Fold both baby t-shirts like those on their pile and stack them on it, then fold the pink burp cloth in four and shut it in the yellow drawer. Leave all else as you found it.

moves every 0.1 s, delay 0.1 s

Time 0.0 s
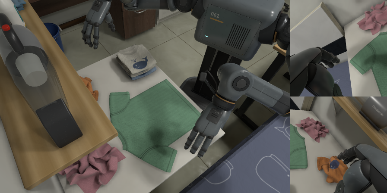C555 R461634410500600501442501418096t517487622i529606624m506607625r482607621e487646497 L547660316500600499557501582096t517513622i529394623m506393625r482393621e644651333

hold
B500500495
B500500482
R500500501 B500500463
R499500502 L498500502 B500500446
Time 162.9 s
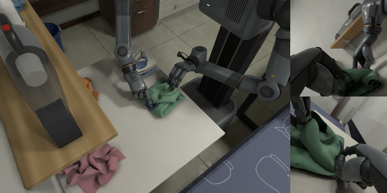C555 R498694376509598480542478412000t535577594i530611621m506540565r487537559e486606479 L531681388448553433532585542000t517458622i524444624m506445624r487449621e629665370

hold
Ri500497501
Rt500500501
R500503500i500496501 L500500501
L501501502
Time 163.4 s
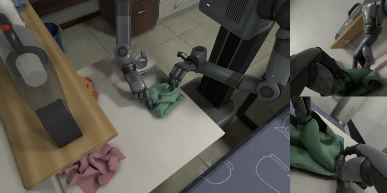C555 R498694376509598480542478412000t535577594i530611620m506540565r487537559e486606480 L531681388448553433532585542000t517458622i524444624m506445624r487449621e629665370

L502502502
R500503500 L502502502
L502501503
Ri500496501 L502501503
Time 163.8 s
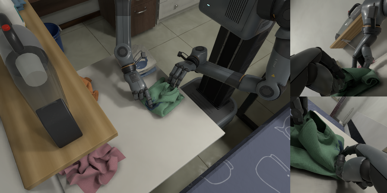C555 R498694376509598480542478412000t535577595i530611620m506540565r487537559e486606480 L532682389448553433532585542000t517458622i524444624m506445624r487449621e630666371

L502502502
L502502502
Ri500496502 L502501502
L502500502t501496499i500504498m500501499r500498500
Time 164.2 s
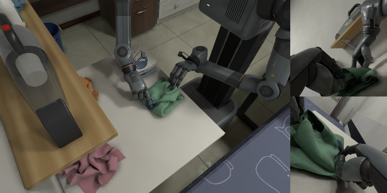C555 R498694376509598480542478412000t535577595i530611620m506540565r487537559e486606479 L533682390448553433532585542000t517458622i524444624m506445624r487449621e630666372

Ri500495502 L501500502t500504501i500499500m500497500r499493500
L501500502501500499500t500507501i500497500m500496500r499492500
Rt500499500 Lt500510502i501494501m500494501r499492500
L501500501501500499500m500495501r500494500
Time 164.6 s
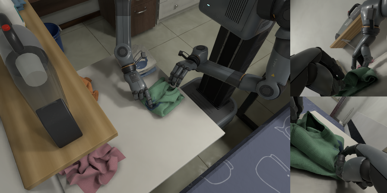C555 R498694376509598480542478412000t535577595i530610620m506540565r487537559e486606480 L533682391449554433533584543004t517463623i524442624m506442624r486442621e630666372

L501500502502500498500t500505500i500496500m500496500r500496500
L502500503m500498500
L503499504502500499500m500498500r500498500
Rt500501500 L503499505502500499500t500501500i500499500
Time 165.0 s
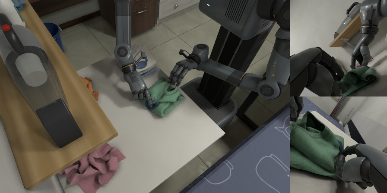C555 R498694376509598480542478412000t535577594i530610620m506540565r487537559e486606480 L534683392450556435535583545015t517469623i525437624m506438624r486437621e631666373

L504499506502500498500i500499500
L505499506502500498500
L505499506502500498500t500501500i500499500m500499500r500499500
L504498505502500499500
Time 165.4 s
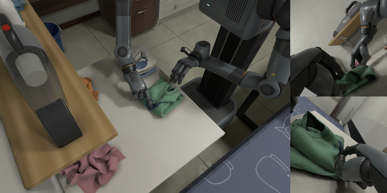C555 R498694376509598480542478412000t535578594i530610620m506540565r487537559e486606480 L536682395451560436537580547017t517470623i525436624m506436624r486436621e632666374

L504497503502500499500
Rt500499500 L504496501502501498500
L505494499t500501500
Ri499495502 L506490497501502499500
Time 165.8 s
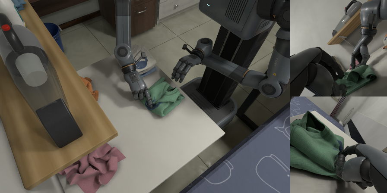C555 R498694376509598480542478412000t535578594i530610620m506540565r487537559e486606480 L538681396452562438538578549018t517470623i525436624m506436625r486435621e634666375

L507487496502503499500
L508485494502503499500
L508484492501504499500i500499500m500499500r500499500
L508482491501504499500
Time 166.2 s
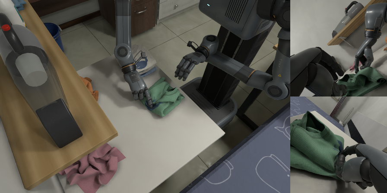C555 R498694376509598480542478412000t535577594i530610620m506540565r487537559e486606480 L541675395450565442542576550019t517471623i525436624m506436625r486435621e638665371

L508481491501504499500e508491483
L508482491501504499500
L506485492501503499500
Ri499494502 L503492495
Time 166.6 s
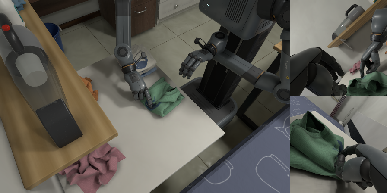C555 R498694376509598480542478412000t535577594i530610621m506540565r487537559e486606480 L545667391448567447547574548020t517471623i525435625m506435625r486434621e642661364

L500497499500501500500
Rt500500501 L500500500
hold
hold
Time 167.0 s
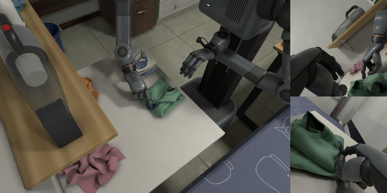C555 R498694376509598480542478412000t535577595i530610621m506540565r487537559e486606480 L545666390448567447547574547020t517471623i525435625m506435625r486434621e644659362

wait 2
L499501499
hold
Rt500501500i500495502
hold
Rt500500499
Lm500501500r500501500
L498500494t500497500i500502500
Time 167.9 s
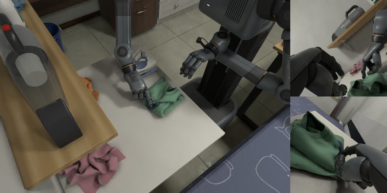C555 R498694376509598480542478412000t535578594i530610621m506540565r487537559e486606480 L545666390448567447547574547020t517471623i525435625m506435625r486434621e644659362

L495499486501500499500t500500501i500501500
L493497480502501498500t500498500i500501500m500501500r500501500
L492496477502501498500t500499500i500501500m500501500
Rt500500501 L492497475502502498500t500499500m500501500r500501500
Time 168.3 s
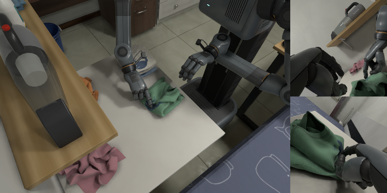C555 R498694376509598480542478412000t535577594i530610621m506540565r487537559e486606480 L543665384449569449549572548017t517470624i525436625m506436625r486436621e645657359

L492497473503502497500t500499500i500501500m500501500e503484479
L491497474503503497500t500497499i500501500r500501500
L491497475503503497500t500499500m500501500
Rt500499500 L492497480503504496500
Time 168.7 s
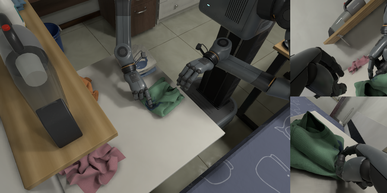C555 R498694376509598480542478412000t535578594i530610621m506540565r487537559e486606480 L540664374450573453553569549015t517468623i525437625m506437624r486437621e646651350

L494498486504504496500t500501500
L495499491504505496500t500501500
L495499495504507496500
L495499496503509495500
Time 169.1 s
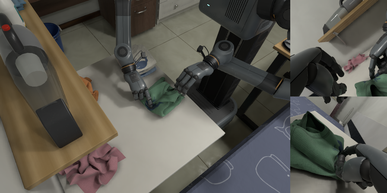C555 R498694376509598480542478412000t535577594i530610621m506540565r487537559e486606480 L537664367452579462562562549014t517469623i525438625m506438624r486437621e648645345

L495499495504510494500
L496500495504512494500
L496500496504513494500e506469482
L496501497504515493500
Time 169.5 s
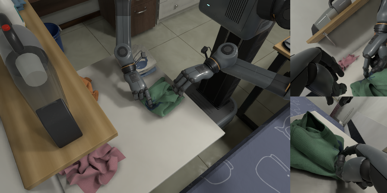C555 R498694376509598480542478412000t535577594i530610621m506540565r487537559e486606480 L535664366454585474574553541014t517469623i525438625m506438624r486437621e651636339

Rt500500501 L496500497503516493500
L497500497503517493500
L498500497503517493500
L498501497502517492500
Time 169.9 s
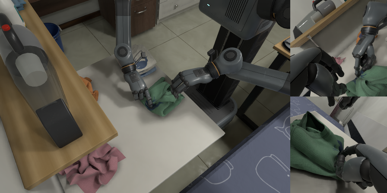C555 R498694376509598480542478412000t535577595i530610621m506540565r487537559e486606480 L534664365459590489587543524014t517469623i525438624m506438624r486437621e653621332

L498502498501517492500
Rt500501500 L498502499501516492500
L498501499501515493500
Rt500500499i500495501 L498501501500514493500
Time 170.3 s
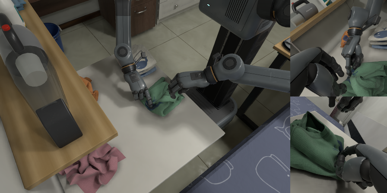C555 R498694376509598480542478412000t535577595i530610621m506540565r487537559e486606480 L533665365469595499595531502014t517469623i525438624m506438624r486437621e651608328

L498502503499514493500
L498502506499514493500
L497503508499513494500
L497503510499513494500
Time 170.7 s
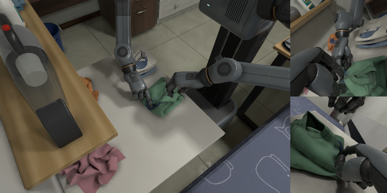C555 R498694376509598480542478412000t535577594i530610620m506540565r487537559e486606479 L533666367479598504596522481014t517469623i525438624m506438624r486437621e646600325

L497504511499513494500
Rt500500501 L497504512499512494500
Ri500495502 L497504513498511494500
L497504513498511495500
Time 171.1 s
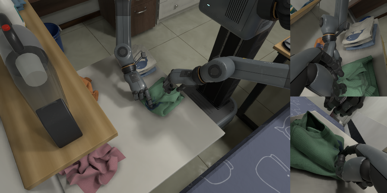C555 R498694376509598480542478412000t535577594i530610620m506540565r487537559e486606479 L532668372488599505592513463014t517469623i525438624m506438624r486437621e638596322

L498504512498510496500
Ri500495503 L498503512498509496500
L498503512498509496500
Rt500499500i500494502 L498503511498508497500e482497498
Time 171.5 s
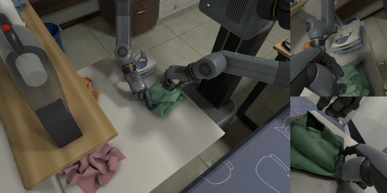C555 R498694376509598480542478412000t535578595i530610621m506540565r487537559e486606480 L531669377495600503586506450014t517469623i525438624m506438624r486437621e630595321

L498504510498507497500e483497498
L498503509499507498500
L499502507499506498500
L499501505
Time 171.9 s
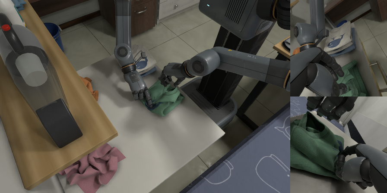C555 R498694376509597480542478412000t535577594i529610621m506540565r487537559e486606480 L531670381499600501581501441014t517469623i525438624m506438624r486437621e622595320

hold
Ri500495502 L500500500500500500500
hold
Lt500501500i500499500m500499500r500499500
L499504500
Rt500501500 L500507500t500502500i500498500m500498500r500498500
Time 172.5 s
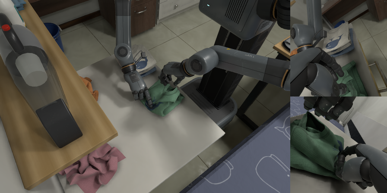C555 R498694376509598480542478412000t535577594i530610621m506540565r487537559e486606480 L531671382500600500579500439015t517469623i525438625m506437624r486437621e621595320

L500509500t500502500i500498500m500498500
L500509500t500502500i500498500
L499509500t500503500i500497500m500497500r500497500
L500509500t500502500i500498500m500498500r500498500
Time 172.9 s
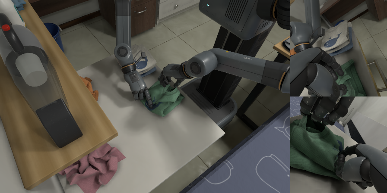C555 R498694376509598480542478412000t535578594i530610621m506540565r487537559e486606480 L531674382500600500579500439019t517471623i525435624m506435624r486435621e620597320

Rt500499500 L500508501t500503500i500497500m500496500r500497500
Ri500495501 L500508501m500498500
L500508500t500504500i500496500m500496500r500496500
L500507500t500502500i500498500m500499500r500498500
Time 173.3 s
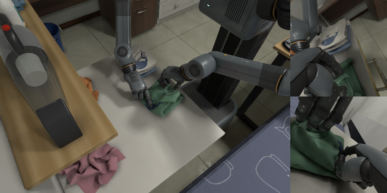C555 R498694376509598480542478412000t535577594i530610621m506540565r487537559e486606480 L531678383500600500579500439026t517474623i525432625m506432624r486432621e620600321

L500506500t500504500i500496500m500496500r500496500
Rt501500501 L500506500t500502500i500499500m500499500r500499500
L500506501t500505500i500496500m500496500r500496500
Ri500495502 L500505501t500502500i500499500m500499500r500499500
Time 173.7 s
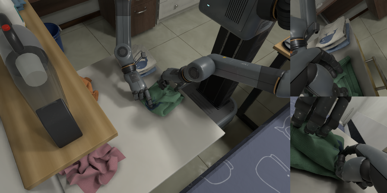C555 R498694376509598480542478412000t535577594i530610620m506540565r487537559e486606480 L531680383500600500579500439033t517478623i526428625m506428625r485428621e619601321

L500504501t500505500i500495500m500495500r500495500
L499504500t500501500i500499500m500498500r500499500
Rt499500500i500495503 L499505500t500506500i501494500m500494500r499494500
L500505500t500502500i500499500m500499500r500499500
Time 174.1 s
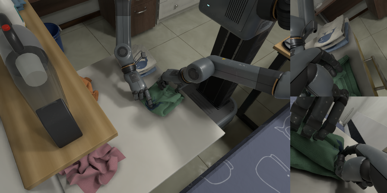C555 R498694376509598480542478412000t536577595i530610620m506540565r487537559e486606480 L531682383500600500579500439040t516481623i526425625m506424625r485424621e619603321

Ri500494502 L500504501t500506500i501494500m500494500r499494500
L500503500t500502500i500499500m500499500r500499500
L500503500t500506500i501494500m500494500r499494500
L500503500t500501500i500499500m500499500r500499500
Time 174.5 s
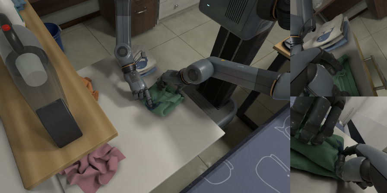C555 R498694376509597480542478412000t535577595i529610621m506540565r487537559e486606480 L531684383500600500579500439050t516486623i527420625m506420625r484420621e619604321

L500502501t500506500i501494500m500494500r499494500
L500502500t500501500i500499500m500499500r500499500
L500502500t500507500i501494500m500494500r499494500
L500502500t500503500i500499500m500499500r500499500
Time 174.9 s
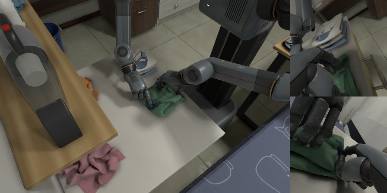C555 R498694376509598480542478412000t535577595i530610621m506540565r487537559e486606480 L531685384500600500579500439057t516490623i527416625m506416625r484416621e619605321

Rt500499499 L500502501t501509500i501494500m500494500r499494500
Lt501505500i500499500m500499500r500499500
Ri500495502 L500501500t501509500i501494500m500494500r499494500
L500501500t500507499
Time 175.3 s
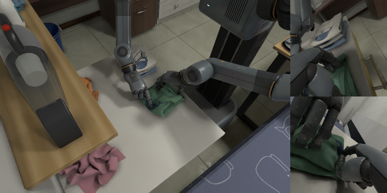C555 R498694376509598480542478412000t535577594i530610621m506540565r487537559e486606480 L531686384500600500579500439068t517496624i527412625m506412625r484411621e619606321

Rt500500501 Lt500506499
Lt499502500i500497500m500497500r500497500
L499501500t500499501
Li500498500m500497500r500498500
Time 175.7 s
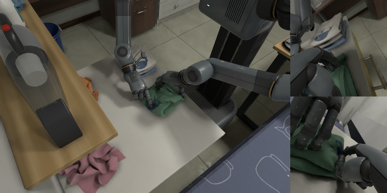C555 R498694376509598480542478412000t535577594i530610621m506540565r487537559e486606480 L531686384500600500579500439080t517504623i528407625m506407625r483407621e619606321

L500501500t499500500i500498500m500497500r500497500
Lt500501500i500497500m500497500r500497500
Rt500501500i500495501 Lt500503500i500497500m500496500r500496500
L500501500m500497500
Li500499500
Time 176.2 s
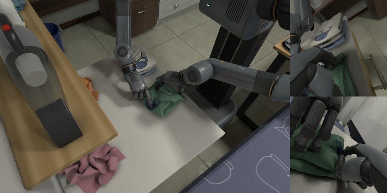C555 R498694376509598480542478412000t535577594i530610620m506540565r487537559e486606480 L531686384500600500579500439086t517505624i528402625m506402625r483402621e619606321

Rt501500501
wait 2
Ri500495502 L500501500
L500503500
Rt499499500
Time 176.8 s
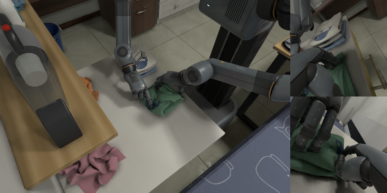C555 R498694376509598480542478412000t536578595i530610620m506540565r487537559e486606479 L531687384500600500579500439088t517506624i528401625m506401625r483401621e619606321

L499503500
Ri500495503
hold
R500502501t500500499 L500500499
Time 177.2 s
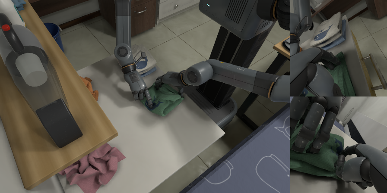C555 R498694376509598480542478412000t535577595i530610621m506540565r487537559e486606480 L531687384500600500579500439088t517506624i528401625m506402625r483401621e619607321

R500501500 L500499499
R500497500i500496501 L500496499m500498500
R500493500 L500492499m500498499
R500488500t500500501i500497500 L500489500m500499499
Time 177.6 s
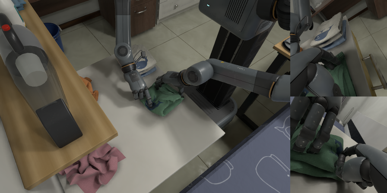C555 R498692376509598480542478412000t535577594i529607622m506540565r487537559e485605480 L531686384500600500579500439088t517506624i528401625m506401625r483401621e619606321

R500484501i500501499 L500487500m500501500
R499482501i500504498 L500485499
R500483500 L500485498
R500483500 L500487498
